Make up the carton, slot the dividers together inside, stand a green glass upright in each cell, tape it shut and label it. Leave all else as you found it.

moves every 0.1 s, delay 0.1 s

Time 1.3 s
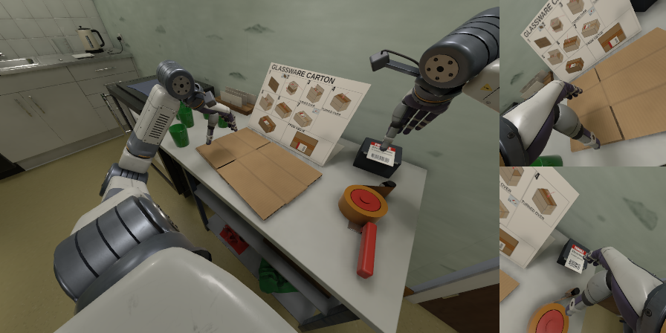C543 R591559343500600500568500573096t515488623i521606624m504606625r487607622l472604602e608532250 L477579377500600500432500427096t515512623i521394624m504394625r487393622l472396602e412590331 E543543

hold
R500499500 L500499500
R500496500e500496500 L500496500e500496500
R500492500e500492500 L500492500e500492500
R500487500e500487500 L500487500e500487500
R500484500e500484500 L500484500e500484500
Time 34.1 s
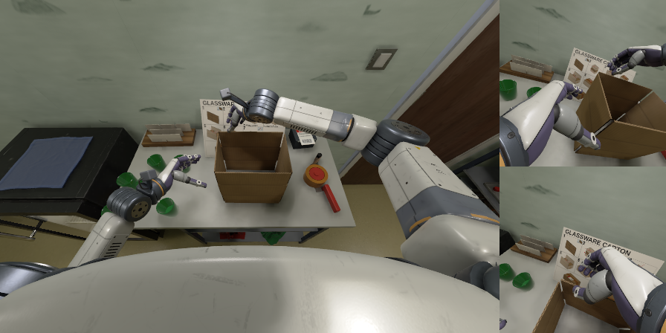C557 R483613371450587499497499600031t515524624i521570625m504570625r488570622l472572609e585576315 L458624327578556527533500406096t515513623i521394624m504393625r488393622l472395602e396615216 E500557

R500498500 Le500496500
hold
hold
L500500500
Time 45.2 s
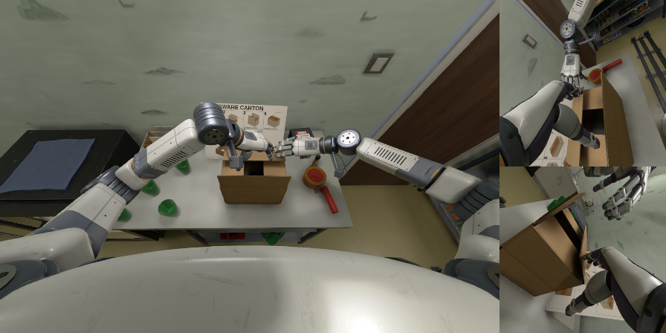C557 R544641355471588539405470495096t515488623i522606624m504606625r487607622l472601604e625582279 L505614329500600501408501460096t515511623i521397625m504394625r488396622l472397603e412601299 E500557

R497511500486498502500 L509502494503474497500t500497500i500502500m500505500r500505500l500504502
R498511500486499501500i501500500 L509503494503474498500t500497500i500501500m500499500
R497510500487499501500 L508503494502474498500t500492501i500503500m500501500r500504500l500503502
R498510500490499501500 L509503494502474498500t500497500i500503500m500505500r500503500l501500500
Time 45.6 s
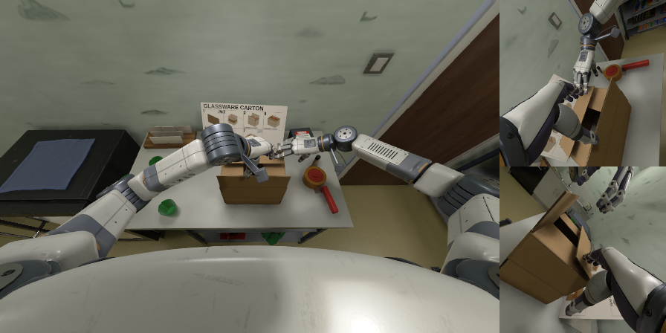C557 R543644355466592521406465499096t515488623i523606624m504606625r487607622l472601604e621584283 L509615326503600506429506430089t515505625i521402626m504400625r488401622l472401605e418608296 E500557

R498509499492499501500i500499500 L509503494503474498500t500496500i500504500m500511500r500505500l501502501
R498508499493500500500 L509502495503474498500i500504500m500505500r500505500l501504502
R498509499493500500500i499499500 L508505496503476498500t500497500i500504500m500505500l500504502
R499512499494500500500 L507513498502480498500t500497500i500501500m500501500
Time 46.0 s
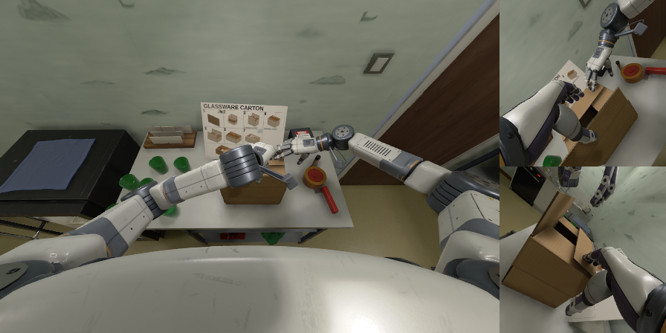C557 R542647354462592509407462503096t515488623i523605624m504606625r487607622l472601604e618586285 L512616324503599510459511409079t515500625i521406626m504406625r488406622l473404606e431613294 E500557

R499513499496500499500i499501500 L504518500501486499500t500488501i500505501m500504500
L502513502501493500500t500499500i500499500m500501500
R498508499i499501499 L500505502t500492500i500505500m500503500
L499501502500500500500t500504499i500497499m500500499
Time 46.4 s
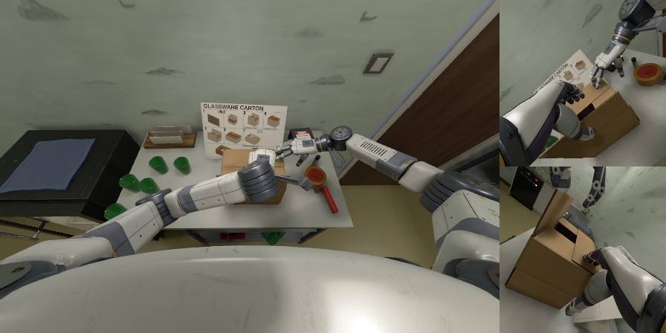C557 R542649354461592503408461505096t515488623i522606624m504608624r487607622l472602604e617588287 L515621323503599514484514402067t515492625i521410626m504410625r488409622l473408608e437617291 E500557

Rm500497501 Lt500504499i500500499m500499500
hold
Rm501496502
hold
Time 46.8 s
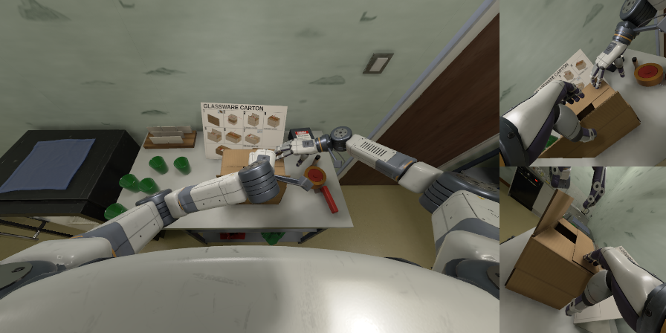C557 R542649354460592504409460505096t515488623i521605624m504608624r487607622l472602604e617588287 L515621323502599514484514402071t515496624i521410625m504409625r488409622l473408608e436617291 E500557

Ri499501499m501496502 L499501503
Rm501495501
hold
Rm501495502
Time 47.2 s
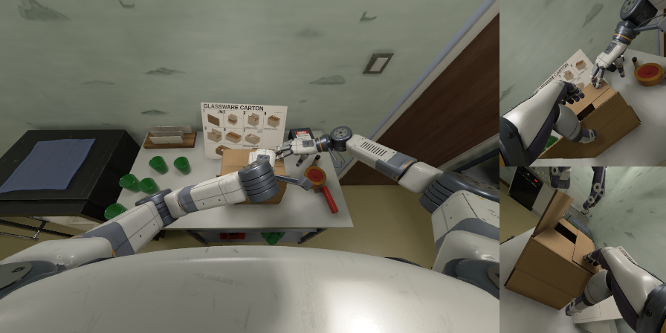C557 R542649354460592504409460505096t515488623i521605624m504608625r487607622l472602604e617588287 L515621324502599514484514402072t515497624i521410625m504409625r488409622l473408608e436617291 E500557

Rm501495502
Ri499502499 L500501502
L499503510
Ri499503498m501494502 L498507521499499500500t500497500i500503500m500502500r500502500l500502501
Ri499504498 L498510529497498500500t500495501m500501500r500504500l500503501
Ri499504498 L499510531495499501500t500498500m500501500r500502500
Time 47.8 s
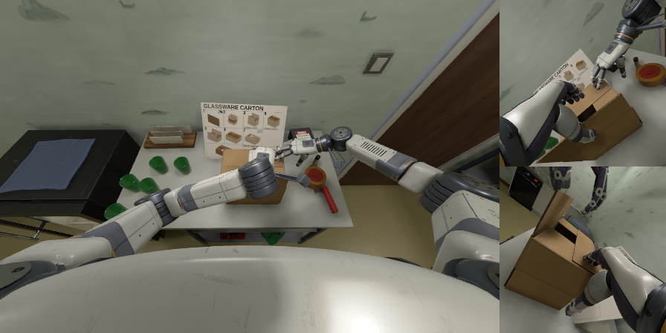C557 R542649354460592504409460506096t515488623i521605624m504608625r487607622l472602604e617588287 L515622327502599514484514402071t515496624i521410625m504409625r488409622l473408608e436617292 E500557

Ri499505498 L498512530494500501500i500505500m500505500r500505500l500505501e499493508
Rm502493502 L497515528493500501500t500501500i500506500m500507500r500505500l500505500e497494507
Ri500505497 L493520526493500501500i500506501m500510500
L491524523495500501500i500506501r500507500l500503500
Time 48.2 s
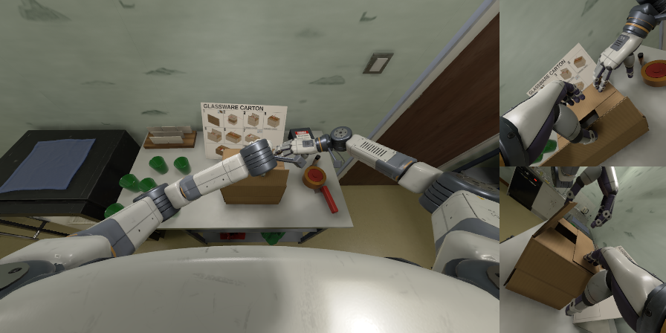C557 R542649355460592504409460506096t515488623i520607624m502608625r487607622l472602604e616588287 L514627338501600505485505401070t516500624i521416625m504414625r488414622l473414610e436614295 E500557

Ri501500500m503492501 L488527518497500500500t498497501i500505500m500505500r500505500l500504500
Ri501499501 L487530514i500505500m500505500r500505500l500505500
Rm504491502 L487531509t497491501i500502500m500501500r500506500l500507500
Ri501499501m504491502 L488530506t497486501i500502499m500501499
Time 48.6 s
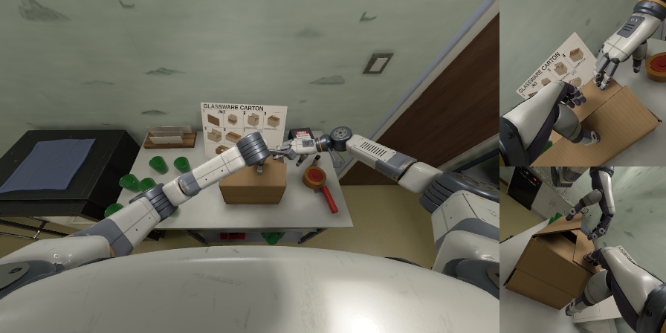C557 R542649355460592504409460506096t515488623i520607624m503608625r487607622l472602603e616588287 L512634344500600499485499401067t519504624i521422626m504421626r488420622l473418609e433615294 E500557

Rm503491502 L491523503501500501500i500501499
R499507499i500498501l500502499 Lt494488500i500503499m500502499r499500500l500499500
Rm503490502 Lt495488500i500503500m500502500r500499500
Lt496487500i500504500m500503500r500499500
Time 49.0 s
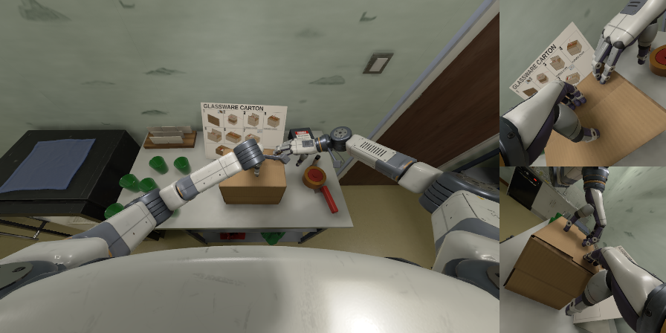C557 R542649355460592504409460506096t515488623i522606624m504608625r487607622l472602603e616588287 L509642346500600498485498401059t521498624i521425625m504423625r488425622l473424609e430617291 E500557

Lt497486500i500505500m500504500
R499501499 Lt498485500i500505500
R498480499498498497500i499498501m502490503e506484505 Lt499484499m500503500
R502463498500497497500t500502500m500495501r500498500l500499501e513475502 Lt500484498i500503499
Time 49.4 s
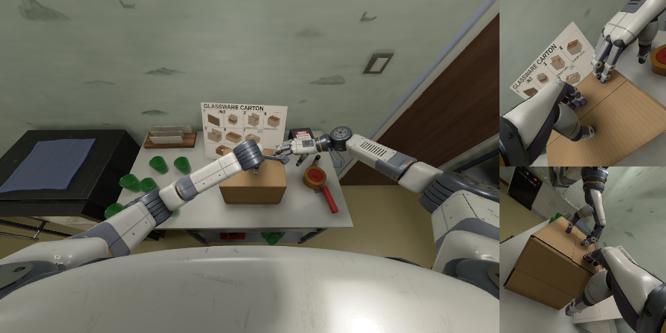C557 R542649355460592504408460506096t515488623i522606624m505606625r487607622l472604602e617588287 L508643346500600499485499401045t516489625i521430625m504427624r488425622l473422609e430617291 E500557

R515461492505497496500t500508502i500496501m498501499 Lt500485498i500503499
R530476483509497493500t500516504i500492502m498499499r500495500l500497502 Lt500488498
R542490477512497492500t500502501i500499500m499501499 Lt499497499i500499500m500499500
R548498474514497491500t500501500i500502499m500497500r500496500 Lt499502501i500496501m500498501
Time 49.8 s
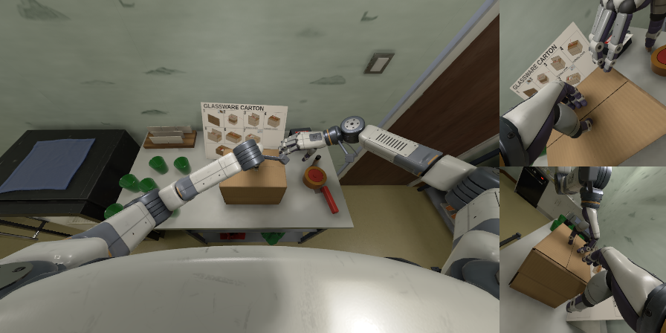C557 R548636351466594508406466500089t515495625i521598627m504601626r487604622l472603603e625578282 L508642346500600499485499401027t516474623i521433624m504429624r488424622l473422609e430616290 E500557

R551502472515497490500i500505498r500496500l500497502 Lt499506501i500495501m500498501
R552502472515497490500m500496500r500496500l500496502 Lt499508501i500495501
R552503472515497491500t500502499m500496499r500496500 Lt499509501i500495501m500497501
R550504473514497491500i500497498m500496499r500496500l500497501
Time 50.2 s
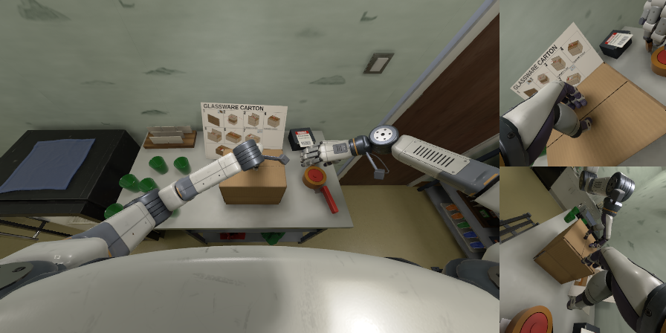C557 R565636342477594524403478492085t515496625i521595627m504598626r487600622l472599605e636569264 L508642346500600500485500401028t516473623i521431624m504429624r488424622l473422609e430616290 E500557

R546507475513497491500t500503500i500499499m500495500r500496500l500497501 Lt500507501i500496501
R540513479512497492500t500504500i501508498m500495501r500496500l500498501 Li500496501
R534523483510498494500t500505500m500495500r500496500l500495502
R524533488507499496500t500510500m500495500r500496500l500492502
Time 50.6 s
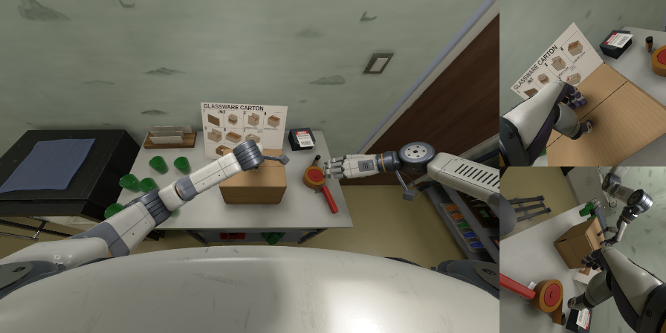C557 R588639330488589544401495484079t515500625i521596626m504592625r487594622l472595607e641559249 L508642346500600500485500401035t515479623i521429625m504427625r488424622l473422609e430616291 E500557

R513545494503499497500t500503500m500495500r500496500 Lt499505501
R505554499t500509500m500495500r500489500l500493501e495524515
R500560501t500503500m500495500r500495500l500495500e492532519
R500552502m500495500r500495500e491531517
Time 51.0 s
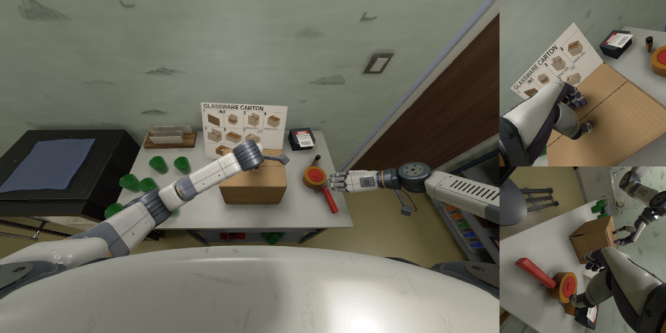C557 R594656327491587549402500483072t515507625i521603625m504586625r488588622l473586609e641563250 L508642346500600500485500401037t515480624i521429625m504427625r488424622l473422609e430617291 E500557

R499533500500500500500t500503500r500497500
hold
hold
Rt500503500i499497501m500498500r500505500l500506500 Li500497500
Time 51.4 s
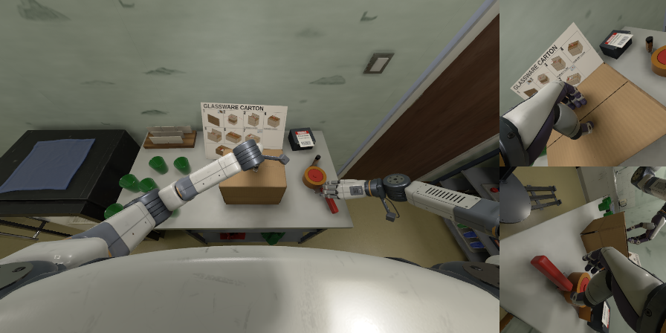C557 R594670327491586549402500483065t515512625i521603625m504581625r488582622l473583609e638571254 L508642346500600500485500401038t515481624i521429625m504427625r488424622l473422609e430616290 E500557

R500500500t500499500i499500500m499500500r500501500l500504500
Rt500500499i500489500r500499500l500499500
Lt500503500
Rt500501500i500490500
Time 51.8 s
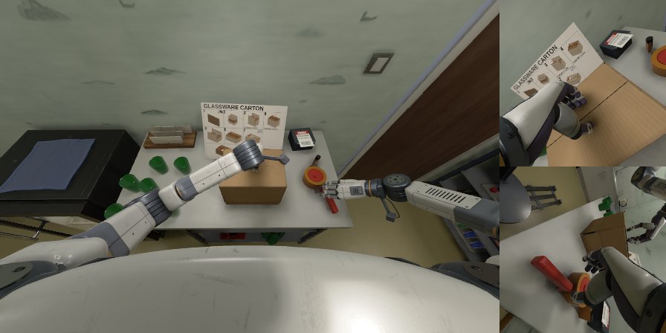C557 R594669327491587549401500483062t515513625i521600626m504580625r488583622l473586609e638571254 L508642346500600500485500401039t515481624i521427625m504427625r488424622l473422609e430616290 E500557

Ri500490499
Rt500503501i500489500m500497500r500497500l500497500
R500508501t500503500i500489500
R500519501t500505499i500501500l500497500
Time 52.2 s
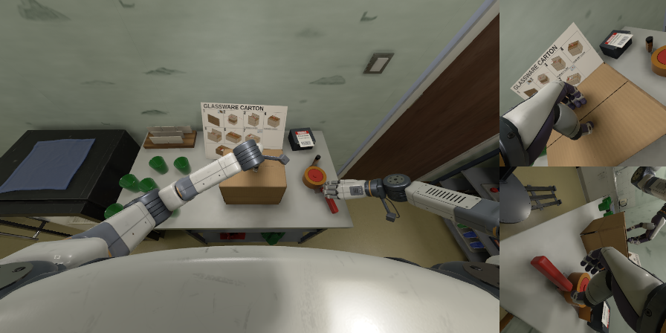C557 R594669327491587549401500483055t515514624i521586625m504581625r488581622l473583609e638571254 L508642346500600500485500401039t515481624i521427625m504427625r488424622l473422609e430616290 E500557

R500527501t500500499i500499500r500498500e492524502
R500529501t500501500i500498500r500495500l500495500e491527500
R500530499t500505500i500493500m500498500e490527499
R500529500t500504501i500495500m500495500r500496500l500496500e489526500
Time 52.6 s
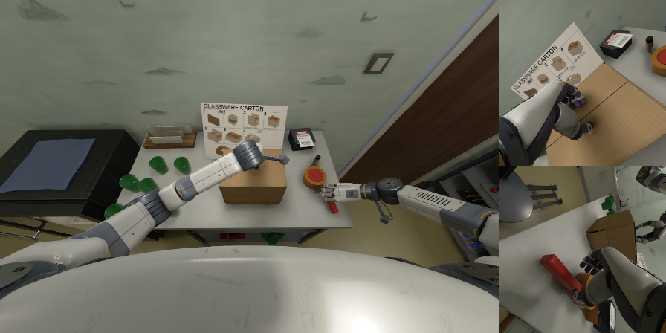C557 R594679327491587549402499483048t515517624i521581626m504578625r488577622l473579609e635579254 L508642346500600500485500401039t515481624i521427625m504427625r488424622l473422609e430616290 E500557

R500521500t500504500i500495500m500495500e491520499
R500510500t500501500i500498500m500499500
Rt500508498i500494499m500498499
Rt500501500i500499500m500499500r500496500l500496500
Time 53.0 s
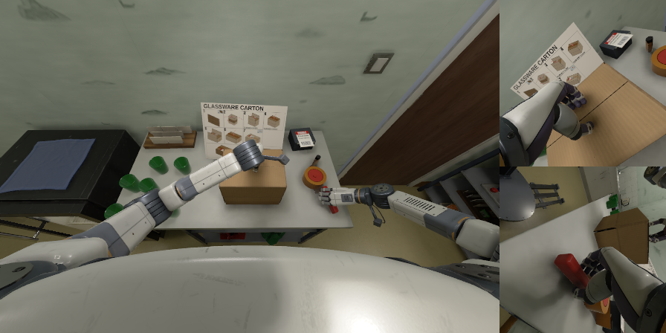C557 R594687327491587549402499483037t515521624i521574626m504573625r488573622l473575609e632587254 L508642346500600500485500401039t515481624i521427625m504427625r488424622l473422609e430616290 E500557

Rt500504500i500497500m500497500r500495500l500495500
Rt501509498i500495499m500496499r500495500l500495500
Rt501515496i500491498m500495499r500497500l500497500
Rt501514496i500492498m500495499r500497500l500497500
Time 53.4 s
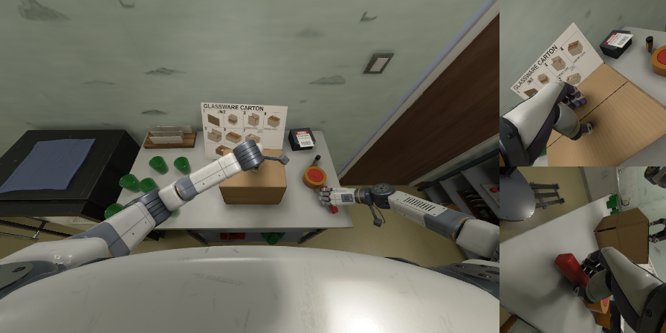C557 R594687327491587549401500483029t515526624i521571625m504571625r488568622l473571609e632587254 L508642346500600500485500401039t515481624i521427625m504427625r488424622l473422609e430616290 E500557

Rt500510498i500494499m500496500r500497500l500497500
Ri500494499m500497500
R499490503t500508498i500493499m501497499r500497499l500498500
R499476506t500510497i499492498m501496499r500496499l500497500e507488496
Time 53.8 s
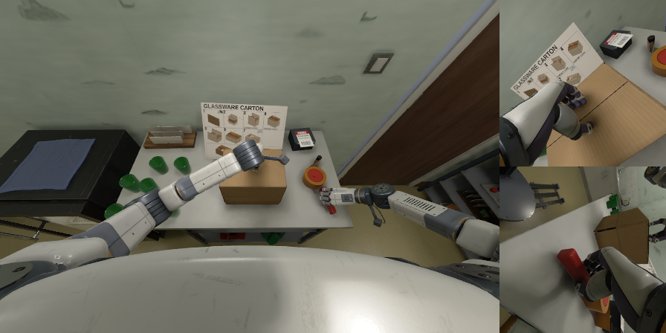C557 R594687327491587549402500483018t516534622i521567624m504567625r488566622l473567609e632587254 L508642346500600500485500401039t515481624i521427625m504427625r488424622l473422609e430616290 E500557

R499466510
R499463511
R498462513t501511497i500493499m500495499
R497464515
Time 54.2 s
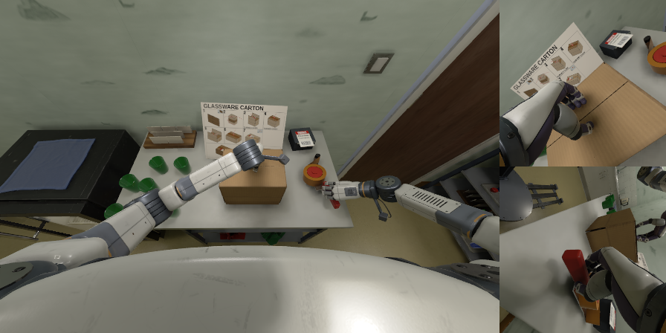C557 R594675330491587549402500483018t515533623i521565624m505567625r487566622l473564609e635580253 L508642346500600500485500401039t515481624i521427625m504427625r488424622l473422609e430616290 E500557

R497466518t503511497m500493498
R497468520t503512497i500492498m500492497r500497499l499498500
R496469522
R496471523
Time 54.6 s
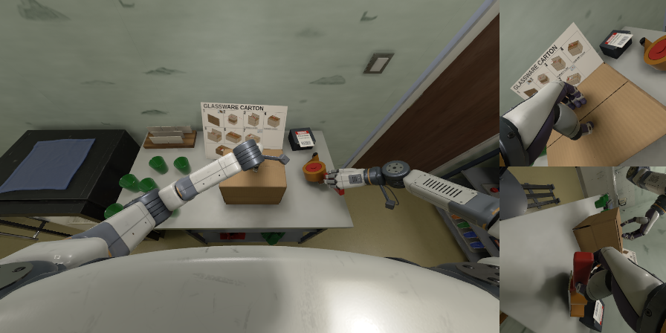C557 R593661336491587549402500483018t514533623i521565625m505568626r488562621l473564609e637574254 L508642346500600500485500401039t515481624i521427625m504427625r488424622l473422609e430616290 E500557

R495472525
R495474527
R494476529e495500518
R494479529t503513496i499494498
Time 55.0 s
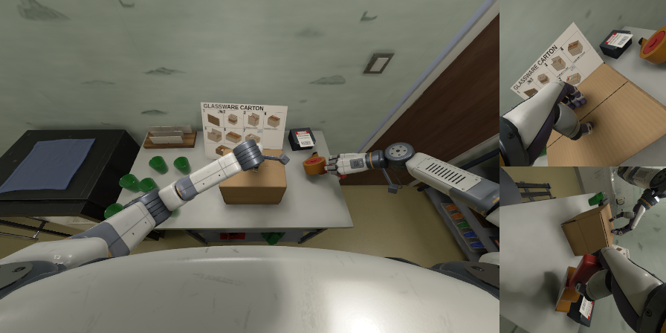C557 R591651345491587549402500483019t515533623i522564625m505568626r487561621l472562609e636574259 L508642346500600500485500401039t515481624i521427625m504427625r488424622l473422609e430616290 E500557

R494481529
R495483528
R496487520
R498493510
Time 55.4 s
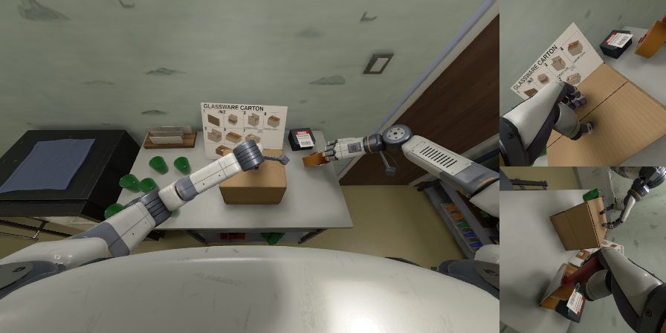C557 R589643358491587549402500483018t517533624i521565625m505567626r487561621l472562609e633575266 L508643346500600500485500401039t515482624i521427625m504427625r488424622l473422609e430617290 E500557

R500498502501500500500t501514496i499492498m500491497l500499500
hold
hold
hold
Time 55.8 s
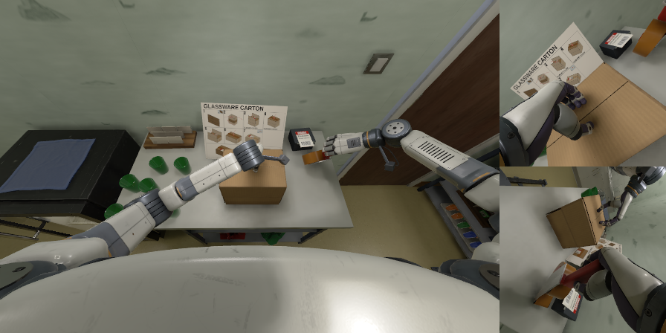C557 R588641360491587549402500483018t517533624i521565625m504567626r487561621l472562609e633576268 L508643346500600500485500401039t515482624i521427625m504427625r488424622l473422609e430617290 E500557

hold
R500501500
hold
R499501501
hold
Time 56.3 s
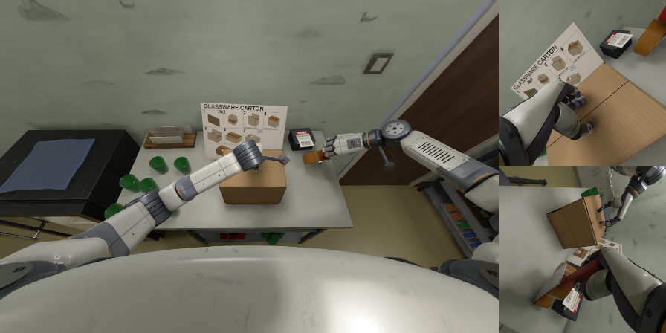C557 R588641360491586549402500483018t517533624i521565625m504567626r487561621l472561609e633576268 L508643346500600500485500401039t515482624i521427625m504427625r488424622l473422609e430617290 E500557

hold
Rt500513495i500492498
R500499503499500500500t500520492i500489497m500490496r500498500
R499497509495500500500t502532484i500481494m500486494r501497499
R497494515492500499500t503536481i499479492m500484493r501496499
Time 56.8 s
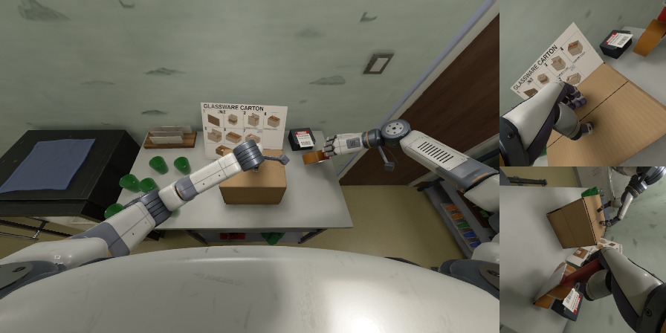C557 R588641360491587549402500483017t517533623i521565625m504567626r487561621l472561609e632576268 L508643346500600500485500401039t515482624i521427625m504427625r488424622l473422609e430617290 E500557

R496493518491500499500t503536481i499478492r500496499
R496493518491500498500l500499500
R496493517491500498500
R495489517490500498500m501483492r500498500
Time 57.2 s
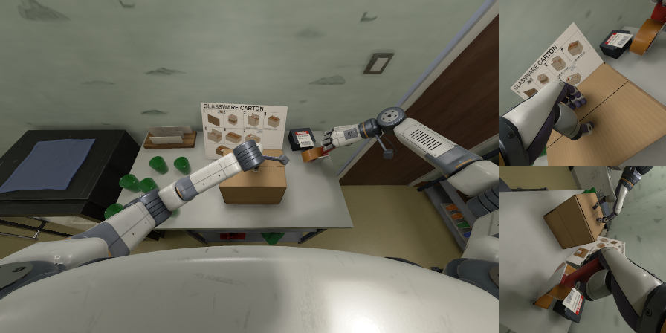C557 R587639366493592539402500482016t517535623i522565625m503567626r488556620l472561609e628577278 L508643346500600500485500401039t515482624i521427625m504427625r488424622l473422609e430617290 E500557

R492476517489501499500
R485464514489502499500
R476456506491503500500e494482518
R469455498493504501500e500481509
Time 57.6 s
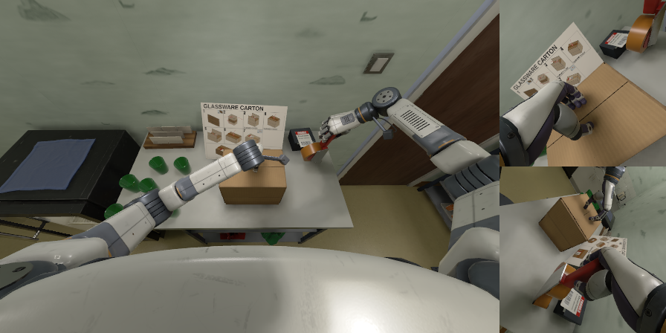C557 R583631372495597524401499484016t518535623i522565625m503567626r488554620l472561609e621575289 L508643346500600500485500401039t515482624i521428625m504427625r488424622l473422609e430616290 E500557

R467453493494504502500r500501501
R466453492494504502500
R465453493493505502500
R465453494493505502500t502535481r500502500
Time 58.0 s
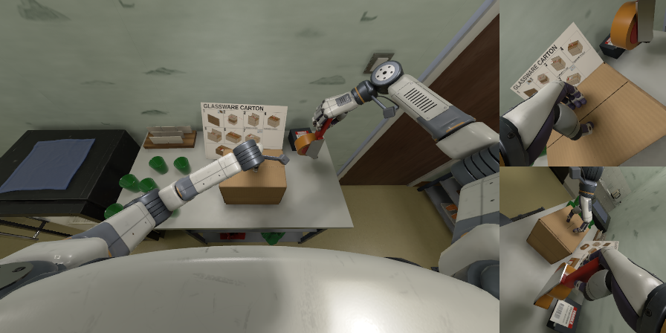C557 R571612370495599515401496489016t518535623i522565625m503567626r488555621l472561609e621568292 L508642346500600500485500401039t515482624i521427625m504427625r488424622l473422609e430616290 E500557

R465453494493505502500
R465453493493504502500e492481513
R465454493493505502500i498477491r500497499
R470459494494504502500
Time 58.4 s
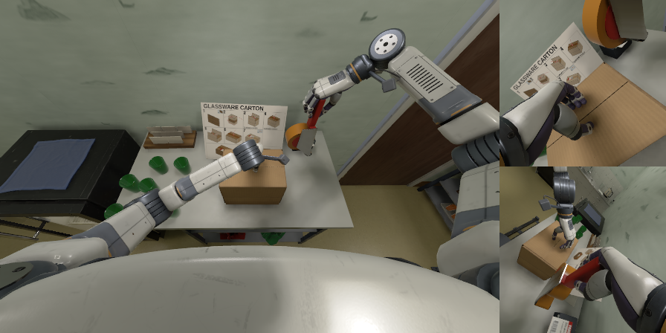C557 R558596367494600507400494496016t518535623i522565625m503567626r488557621l472561609e618562297 L508642346500600500485500401039t515482624i521427625m504427625r488424622l473422609e430617290 E500557

R482476496496502502500
R493491499r500501500
hold
hold
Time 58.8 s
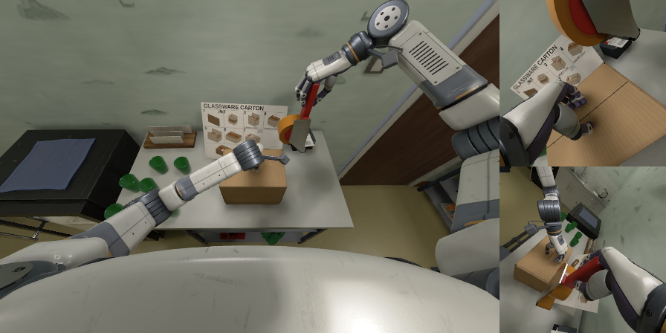C557 R548583365492600500400492501016t518535623i523565625m503566626r488554620l472561609e616557300 L508642346500600500485500401039t516482624i521427625m504427625r488424622l473422609e430616290 E500557

Rr500499500
hold
R500498501
Rt501535481r500501501
hold
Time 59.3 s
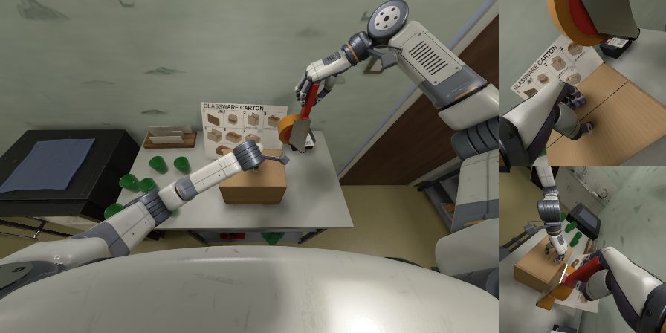C557 R548583365492600500400492501016t517535623i523565625m503566626r488554620l472561609e615558301 L508642346500600500485500401039t515482624i521427625m504427625r488424622l473422609e430616290 E500557

hold
R479498506t501535482r500503501 L500505499
R457496513 L500506499
R442496517
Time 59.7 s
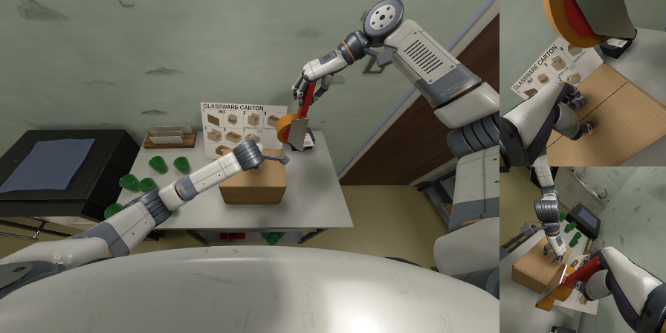C557 R543582366491600500400491500016t517535623i523565625m503566626r488557621l472561609e613558302 L508642346500600500485500401039t515482624i521427625m504427625r488424622l473422609e429616291 E500557

R442496517m502483492r500499499e463492527 L498507499
R443497513 L499507499e497499499
R445497510r500497499
R445498506
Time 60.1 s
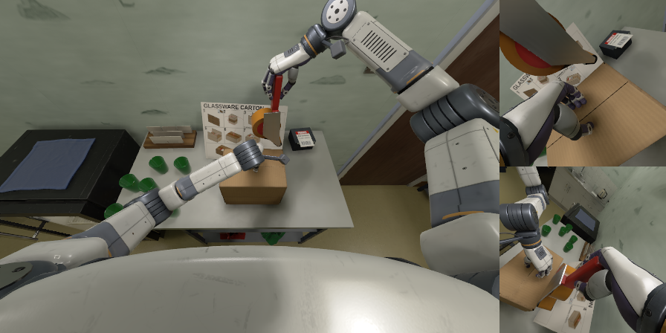C557 R520581372492600500400492500016t517534623i523564625m505567626r488557621l472561609e599555313 L509643346501600500485500401040t515482624i521427625m505427625r488424622l473422609e430617290 E500557

R444499503
R443499501r500501500
R443499500
R443499501e457493511
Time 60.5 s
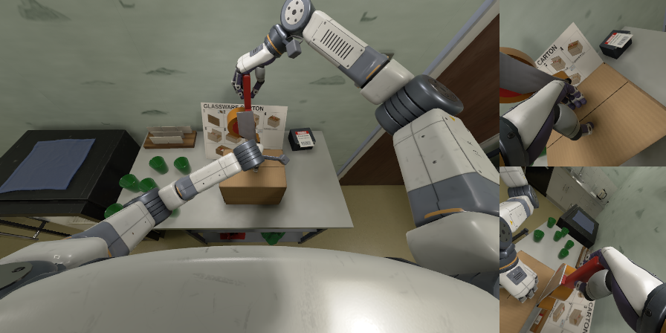C557 R500581373492600500400492500016t517534623i523564625m506567626r488555620l472561609e583555320 L509643346501600500485500401040t515482624i521428625m504427625r488424622l473422609e430616291 E500557

R443499500r500499500
R446499493
R451501483500500500500
R457501472500501499500t502535481i497478491r500501500
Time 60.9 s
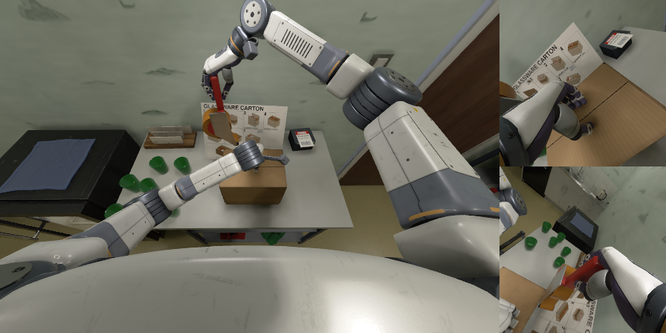C557 R477582372492600500400492500016t517534623i523564625m506567626r488555620l472561609e566553324 L509643346501600500485500401040t515482624i521428625m504427625r488424622l473422609e430616291 E500557

R461501463500500499500e486495501
R463502459501500499500e487494501
R465505460500500499500t503535482r500499500e487496500
R469518465
